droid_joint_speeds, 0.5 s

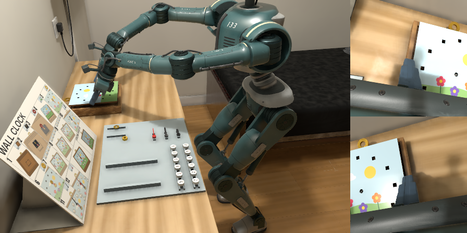R joints 94 29 -107 70 -106 54 54, 678 -197 68, 52 -1 -85, -6 -100 -3, 0. L joints 86 4 -93 49 67 -60 -133, 694 21 68, 52 -7 -85, -9 -100 2, 0. Torso joints 323. Base. Camera 584 1227 690, -16 -84 -52, -98 21 -3

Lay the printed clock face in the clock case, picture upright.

[-0.02, 0.00, -0.01, 0.00, -0.01, -0.02, 0.01, 1.00, -0.01, 0.00, 0.00, 0.00, -0.01, 0.01, 0.01, 1.00, 0.000, 0.000, 0.000, 0.000]
